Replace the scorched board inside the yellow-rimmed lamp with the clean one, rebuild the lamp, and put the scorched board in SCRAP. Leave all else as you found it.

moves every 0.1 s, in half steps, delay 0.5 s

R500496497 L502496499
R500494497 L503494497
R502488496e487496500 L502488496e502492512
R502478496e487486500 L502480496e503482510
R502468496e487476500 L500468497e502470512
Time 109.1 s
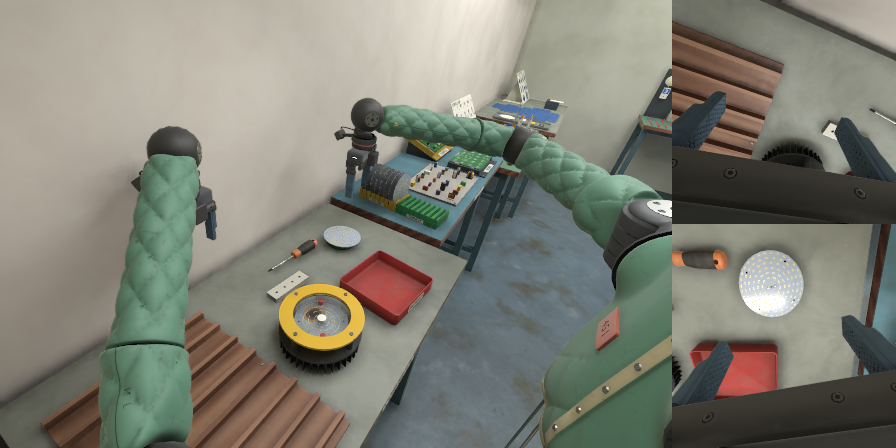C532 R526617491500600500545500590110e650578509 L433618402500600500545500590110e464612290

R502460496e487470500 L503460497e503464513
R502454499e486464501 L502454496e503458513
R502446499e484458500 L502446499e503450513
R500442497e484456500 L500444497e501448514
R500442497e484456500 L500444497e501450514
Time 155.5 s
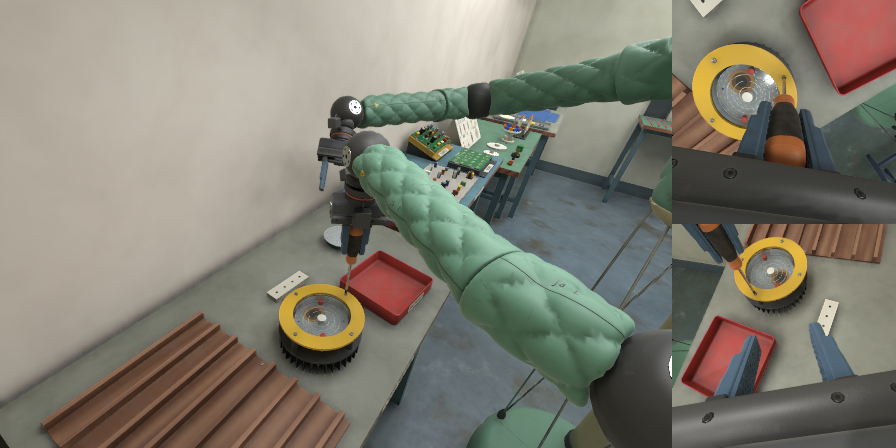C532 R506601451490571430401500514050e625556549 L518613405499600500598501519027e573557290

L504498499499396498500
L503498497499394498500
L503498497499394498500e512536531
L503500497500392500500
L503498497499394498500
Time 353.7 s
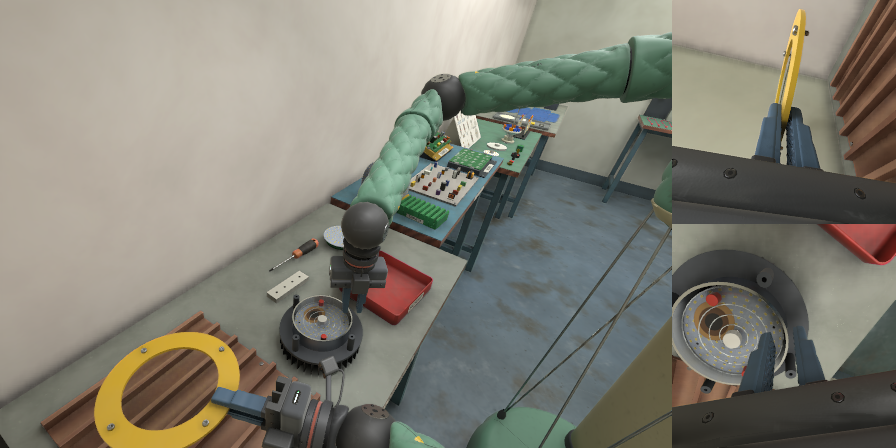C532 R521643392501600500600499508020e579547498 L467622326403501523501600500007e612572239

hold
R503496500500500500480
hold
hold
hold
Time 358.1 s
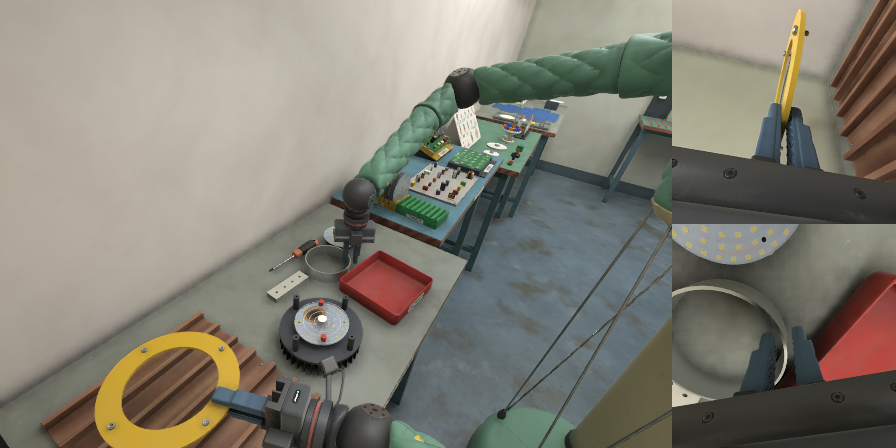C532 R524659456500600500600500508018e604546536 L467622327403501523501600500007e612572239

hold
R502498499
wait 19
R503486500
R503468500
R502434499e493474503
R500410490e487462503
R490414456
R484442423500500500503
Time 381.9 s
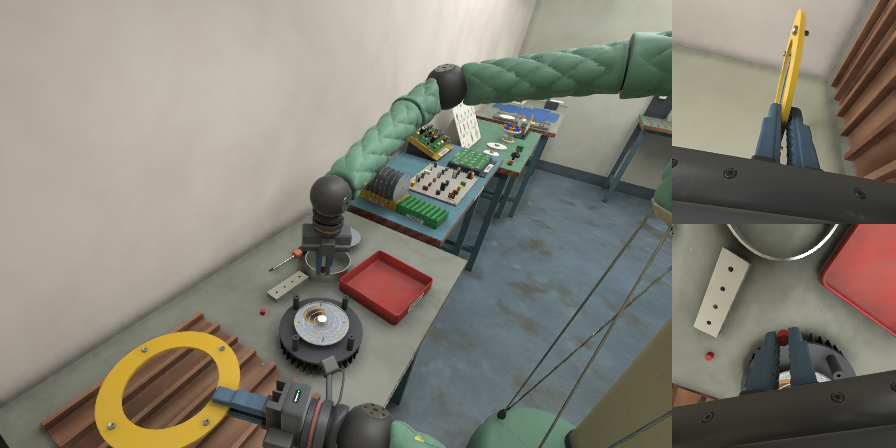C532 R503644425500600502600500509011e584543512 L467621327403501523501600500007e612572239

R501518502
hold
hold
hold
hold
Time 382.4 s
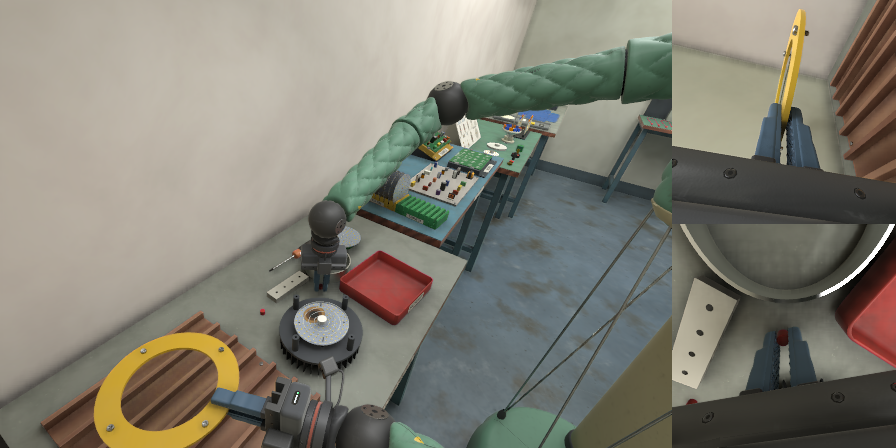C532 R503664428500600501600500509011e586553509 L467622326403501523501600500007e612572239

R501498502500500500517
hold
hold
hold
hold
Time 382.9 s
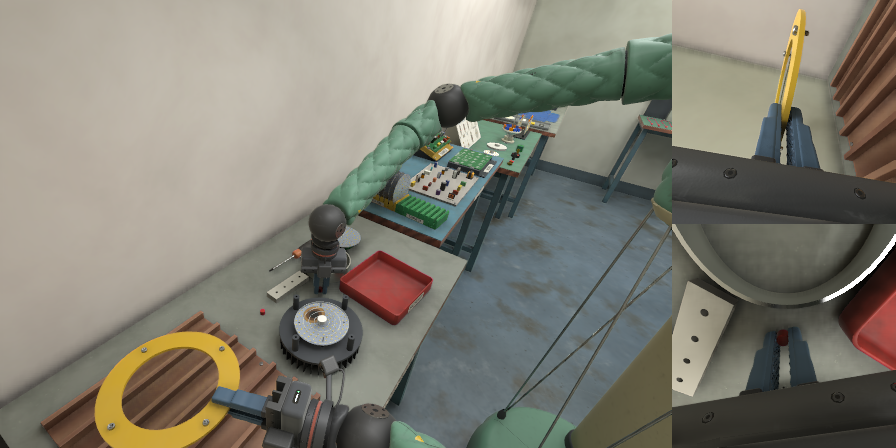C532 R503665429499600501600501509011e587554508 L467622326403501523501600500007e612572239

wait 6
R503484500
R503468500
R501434502e490472503
R503408500e489458509
R504396479e483458498
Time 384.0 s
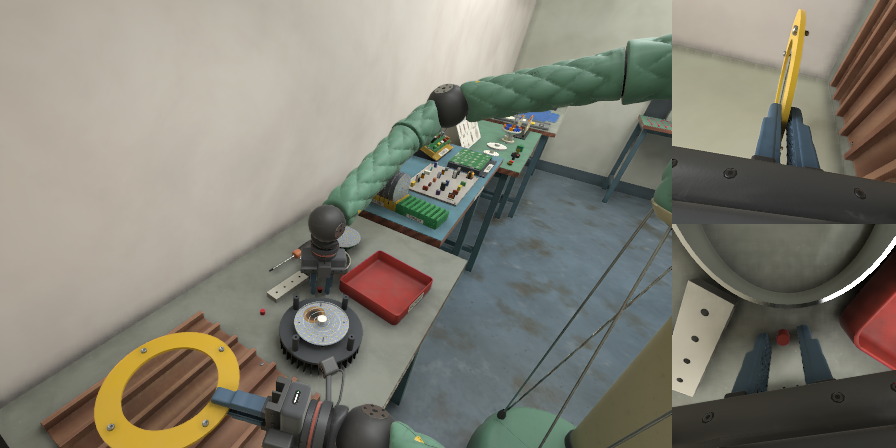C532 R503665429499600501600500509028e586554508 L467622326403501523501600500007e612572239

R507410451499500498504e475470476
R505442421
R503468402500500500506
R506490390
R504496391
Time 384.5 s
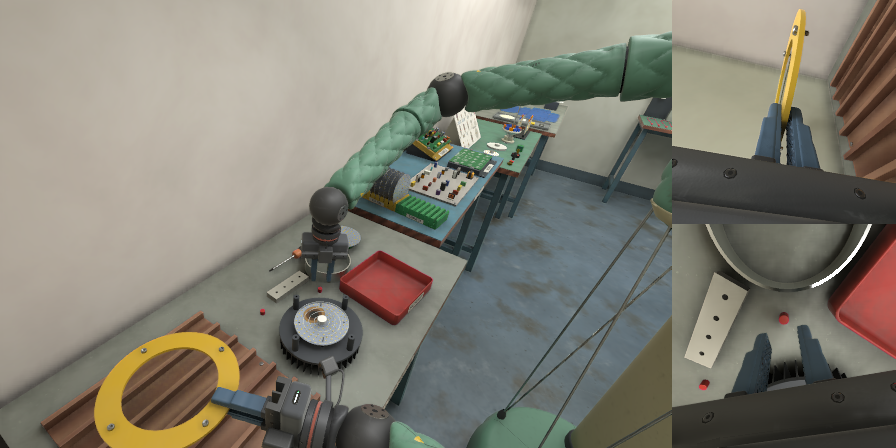C532 R503648427499600501600501509028e585544513 L467621326403501523501600500007e612572239

R505508398
R506516413
R507514451
R505502483500500500503
hold
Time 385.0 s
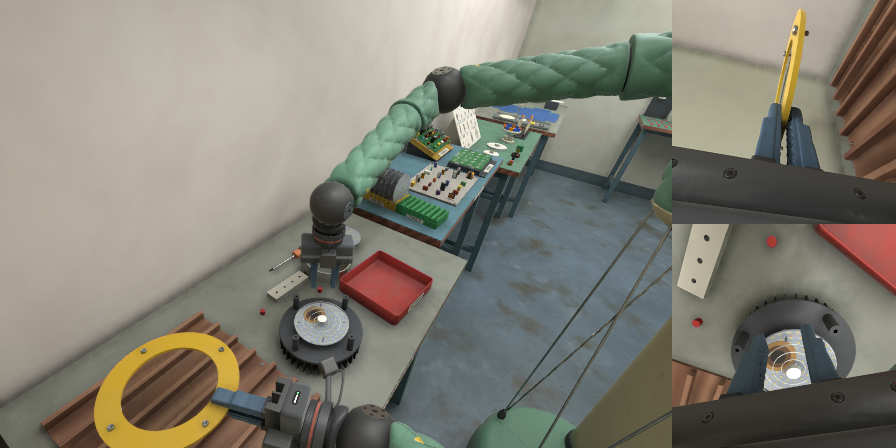C532 R504640402500600500600500509034e578543498 L467622326403501523501600500007e612572239

hold
hold
hold
hold
hold
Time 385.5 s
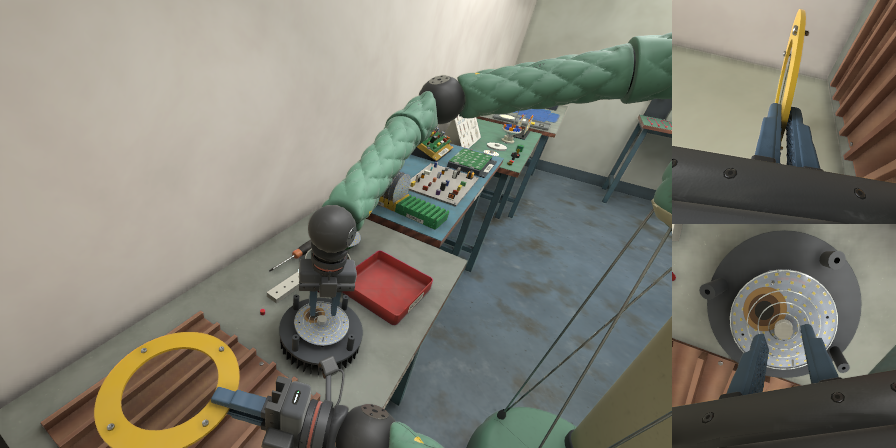C532 R505643390500600501600500509037e575546488 L467622327403501523501600500007e612572239

hold
hold
hold
hold
hold
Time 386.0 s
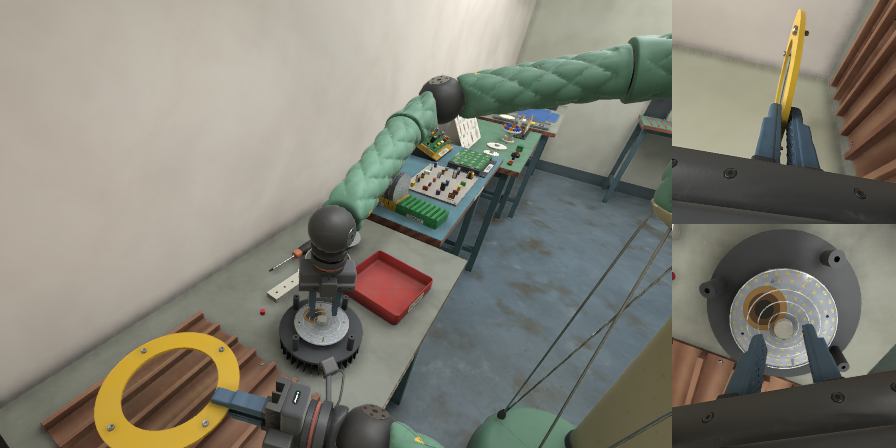C532 R505643390500600501600500509037e575546488 L467622326403501523501600500007e612572239

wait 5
R503514503
R501528504
R503530503
R504518502
R504508502
hold
hold
R501496502498500501495
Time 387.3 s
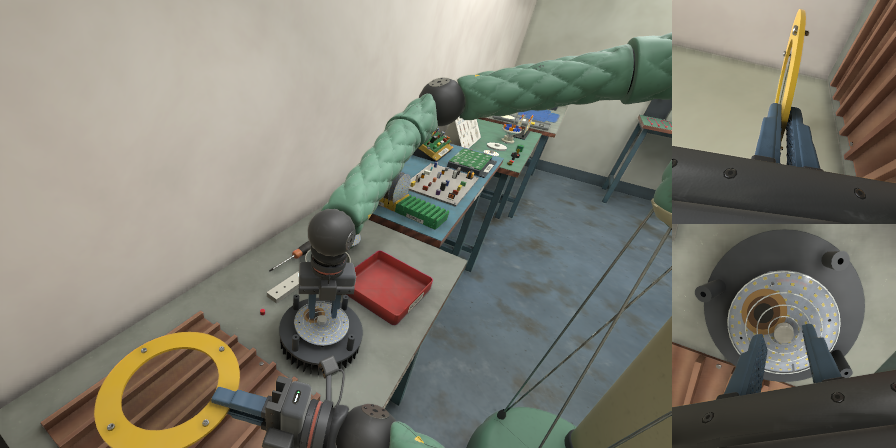C532 R505647390500600501600500509037e575548487 L467622326403501523501600500007e612572239

hold
hold
R503496503500500500495
hold
R501496502500500500495
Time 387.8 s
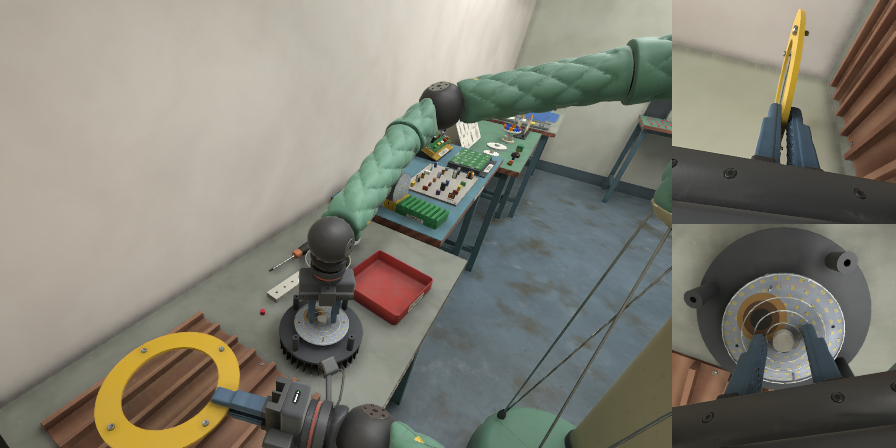C532 R505649390500600500600500509037e575549487 L467622326403501523501600500007e612572239

hold
R503498500500500500495
hold
R503498503500500500495
hold
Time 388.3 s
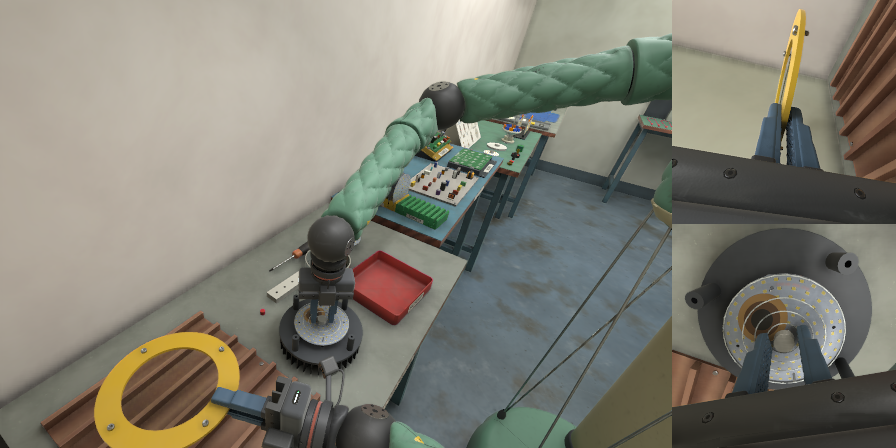C532 R505649390500600500600500509022e575549487 L467622326403501523501600500007e612572239

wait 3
R504496502
R504486502
R501478502
R501478502
hold
hold
R503496500
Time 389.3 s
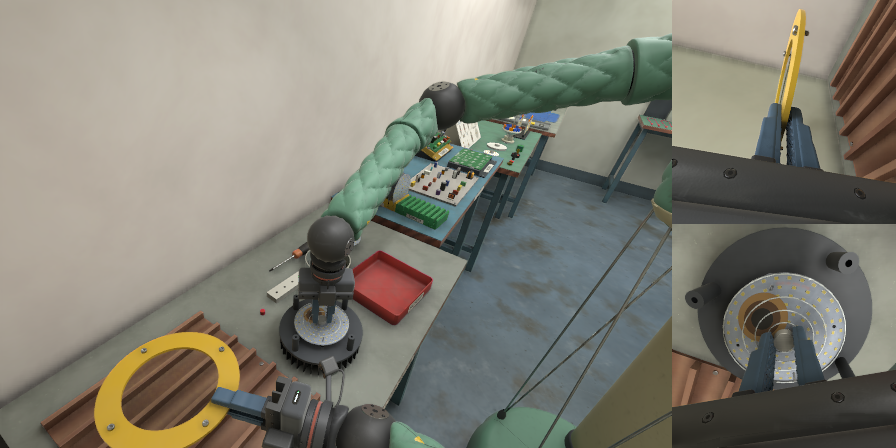C532 R505649390500600500600500509019e575549487 L467622326403501523501600500007e612572239

hold
hold
R504488502
R505478506
R504462527
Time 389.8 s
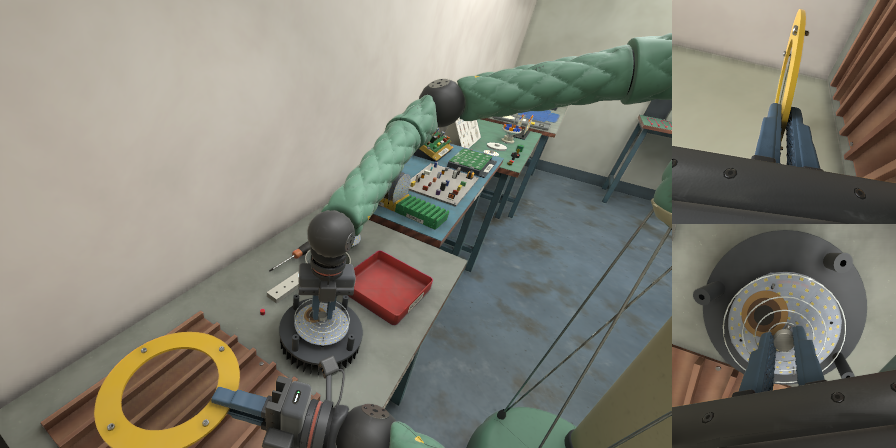C532 R505647390500600500600500509019e575548488 L467622326403501523501600500007e612572239

R504452556
R505462586
R508484602
R508498612
R507498610
R507496607e530492556
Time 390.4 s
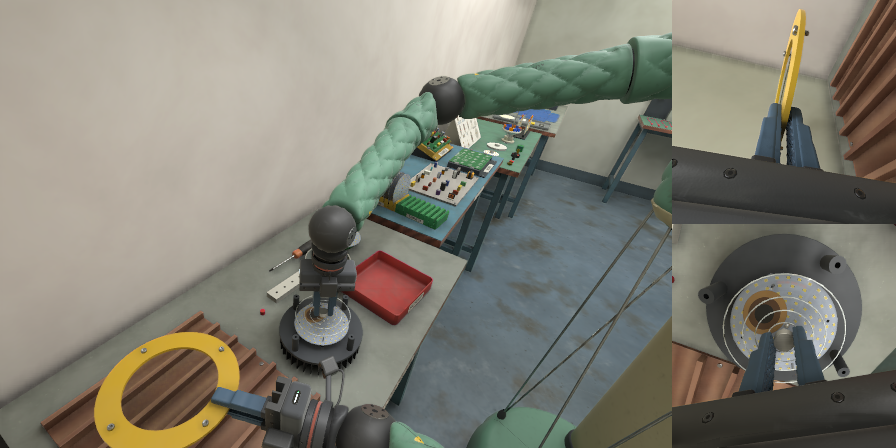C532 R505642393500600500600500509019e576544494 L467622326403501523501600500007e612572239

R507496607e530490553
R507496610
R509500609
R509508606
R508524599
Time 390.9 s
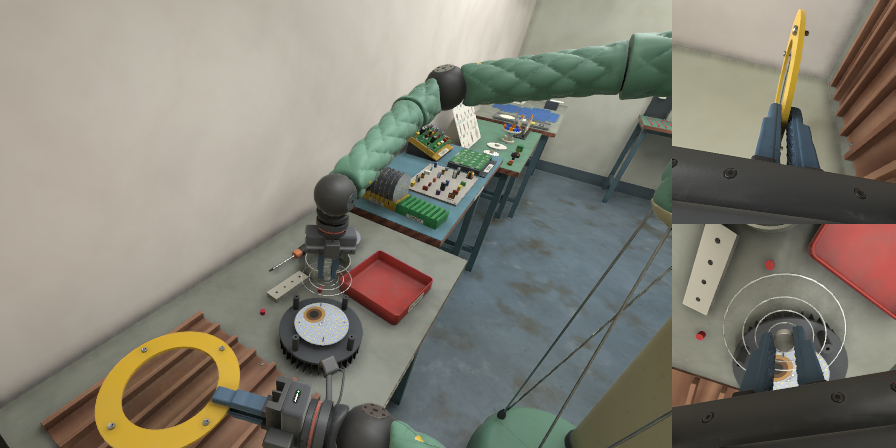C532 R506639417500600500600500509019e583542510 L467622327403501523501600500007e612572239

R505556570
R503576536
R503558510
R501520502
hold
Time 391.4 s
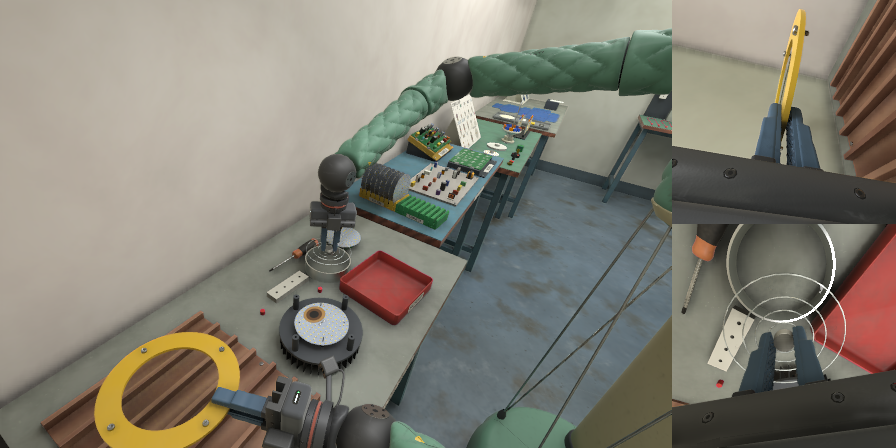C532 R507639445500600500600500509019e594538527 L467622326403501523501600500007e612572239

hold
hold
hold
hold
hold
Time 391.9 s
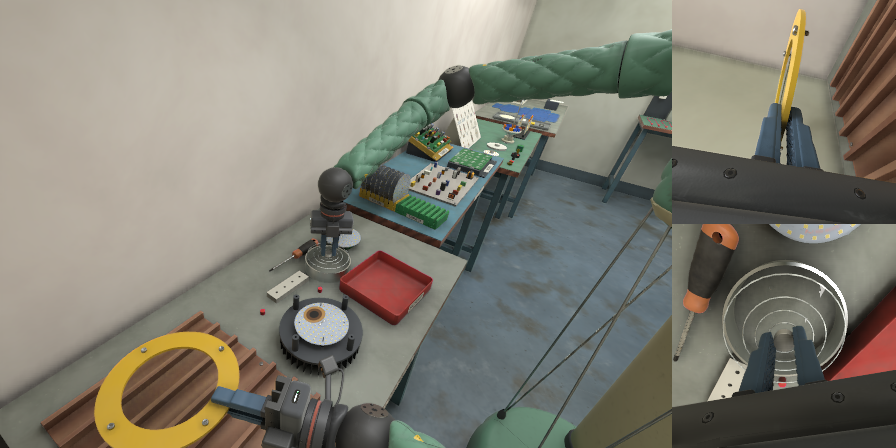C532 R507653455500600500600500509019e597544529 L467622327403501523501600500007e612572239

hold
hold
hold
hold
R503496500
hold
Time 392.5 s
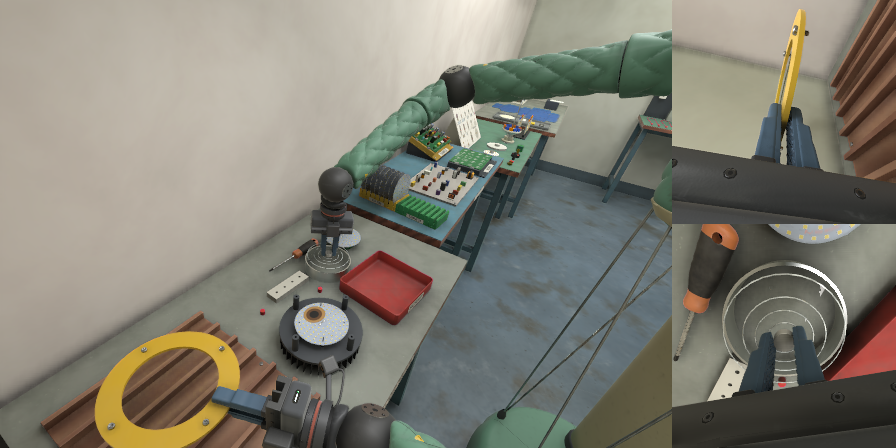C532 R508653455500600500600500509019e597544529 L467622327403501523501600500007e612572239

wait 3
R503516503
R504536505
R504544505
R501536502e487524472
R503528500e487518474
R503518500
hold
hold
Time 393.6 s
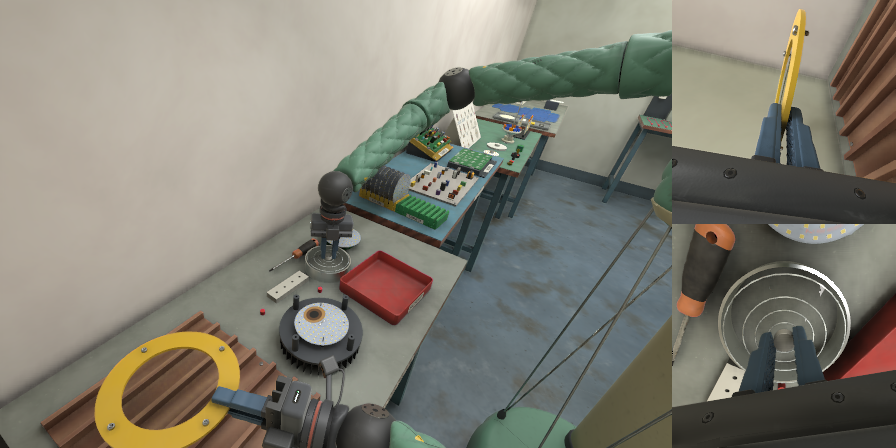C532 R508658455500600500600500509019e597547527 L467622327403501523501600500007e612572239

R501498502
hold
hold
R503498500501500502517
hold
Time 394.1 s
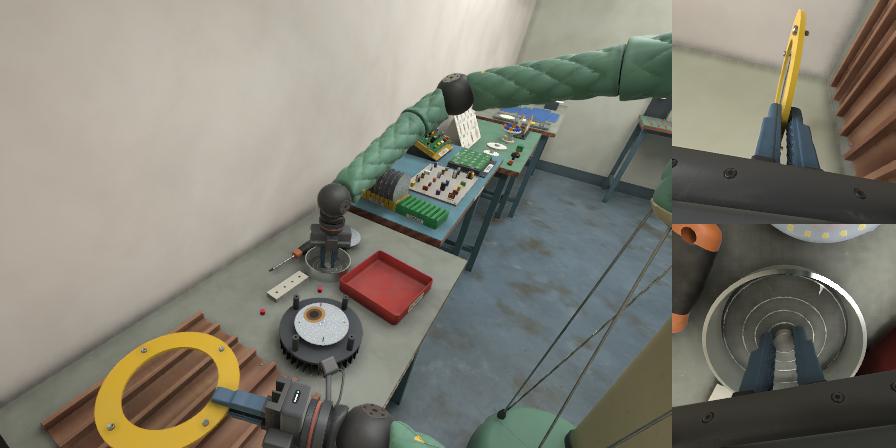C532 R508664455500600500600500509019e596549526 L467622327403501523501600500007e612572239

hold
hold
hold
hold
hold
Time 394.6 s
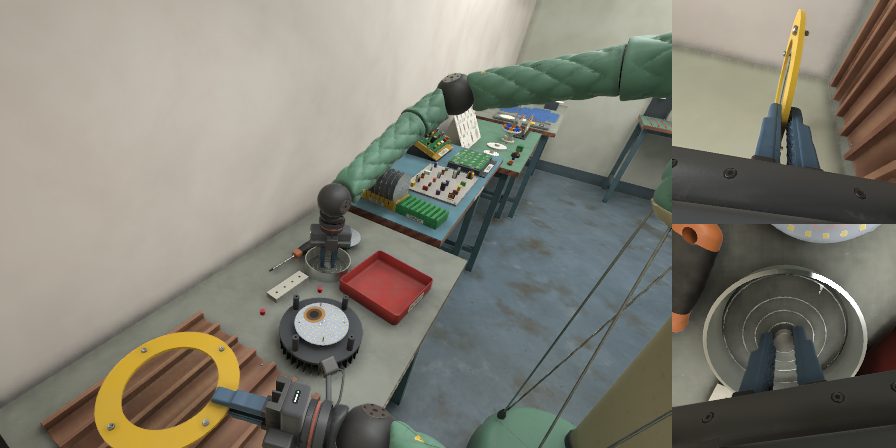C532 R508664455499600501600500509032e596549526 L467622327403501523501600500007e612572239

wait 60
R503482500
R503462500
R504432502500506500500
R508416501500512500500
R514422499500522500500
R520440496499530498497
R522454498499534498500
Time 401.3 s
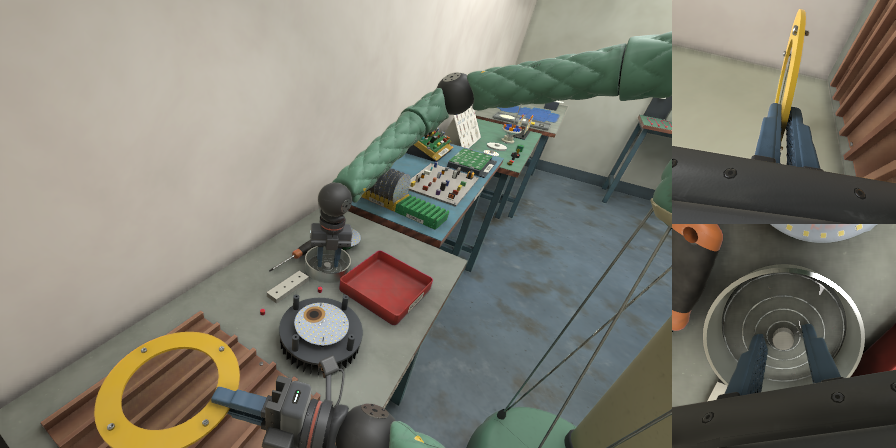C532 R508662455499600501600501509036e596548526 L467622327403501523501600500007e612572239

R523462497500534500500
R523464497500534500500
R523462497500536500500
R522460495500536500500
R522462495500534500497
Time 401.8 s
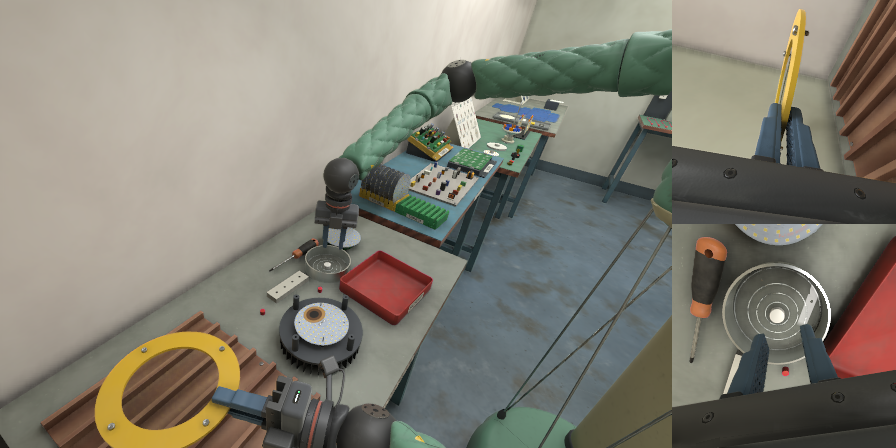C532 R511644454500600500599500488033e599540534 L467622327403501523501600500007e612572239

R523462497500534500500e500490503
R522464498500532500500e498490501
R513476497500522500500
R507490499
hold
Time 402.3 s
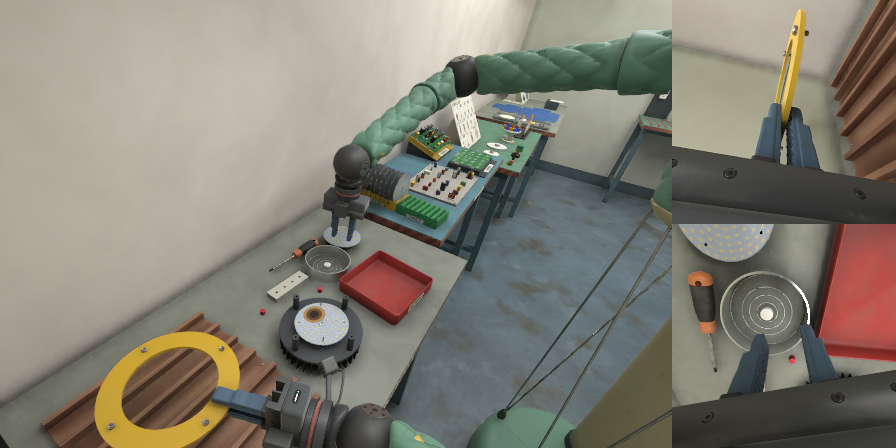C532 R517635453500600501590501457033e602537538 L467622327403501523501600500007e612572239

hold
hold
hold
hold
hold
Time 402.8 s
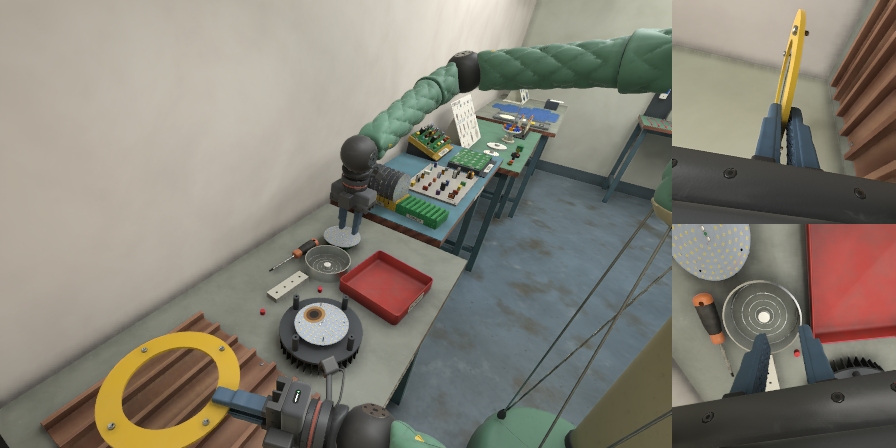C532 R519630453500600501582501443030e603535540 L467622327403501523501600500007e612572239

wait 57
R512496480488510494500
R521496460478522489500
R527494450474528487500
R525490449475528485500
R524486450473526483500
R519484451475526485500
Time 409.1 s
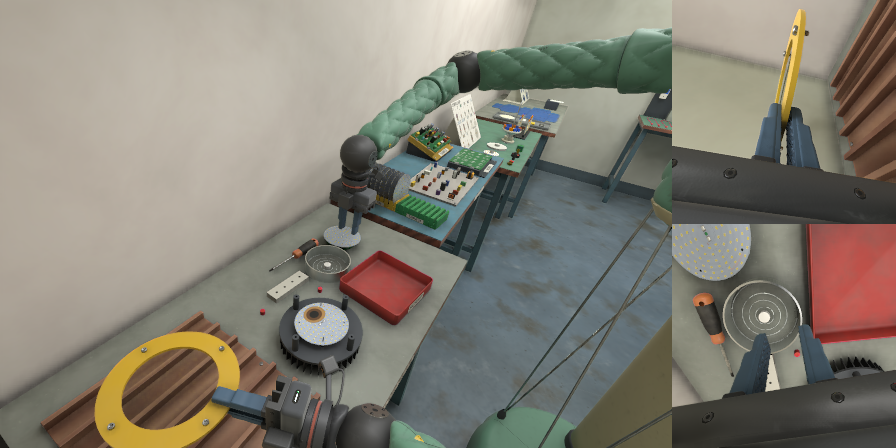C532 R519630453500600500582500443030e604536540 L467622327403501523501600500007e612572239

R521482452476528483500
R521478452476528483500
R516476453476526480500
R516476456476526480500e494522487
R513472456476526480500
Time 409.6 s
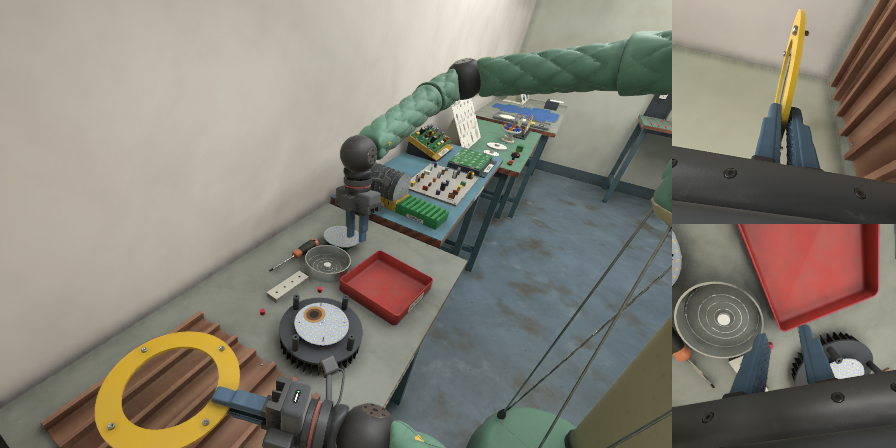C532 R525628440511597476565475428030e606542540 L467622327403501523501600500007e612572239

R514470457478526479500
R510468458480526478500
R508466460480526478500
R508466462478526476500
R507464464478524476500
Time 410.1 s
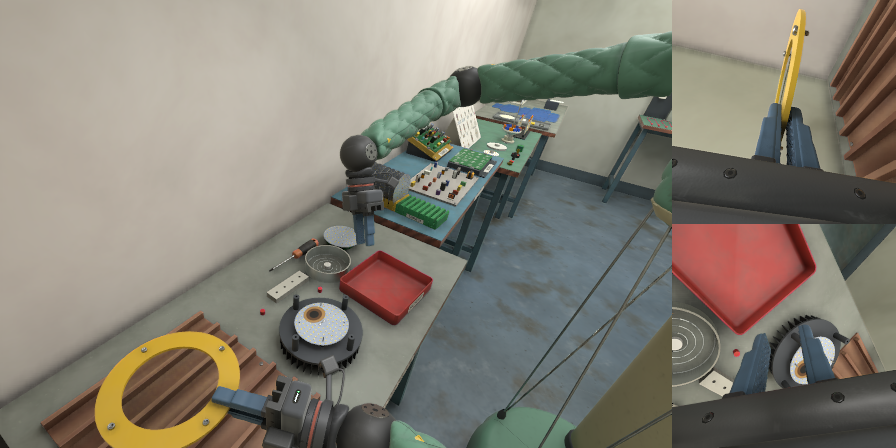C532 R529624428517588456543453423030e607545540 L467622327403501523501600500007e612572239

R504462466480524475500
R504460466481524474500
R502460468481524474500
R496460470480524475500
R486464473481528480500
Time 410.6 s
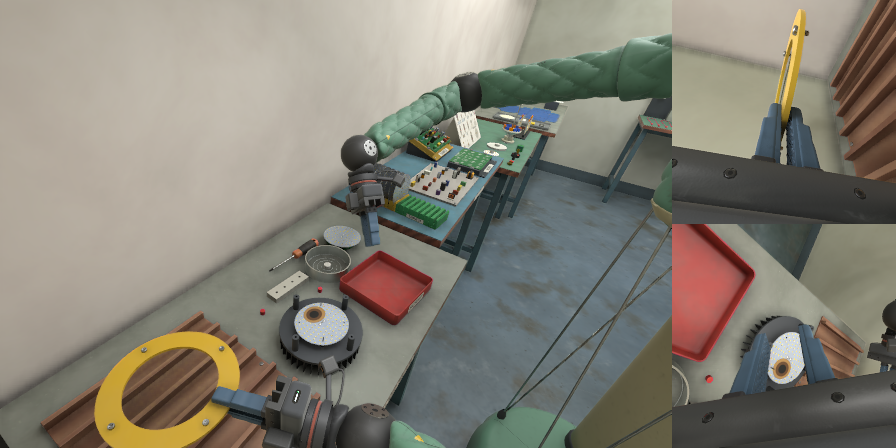C532 R531615417521572434510431428030e610551540 L467622327403501523501600500007e612572239

R470470476483532485500
R452474479487534493500
R445478483489536496500
R442478488489538499500
R441476491486540499500
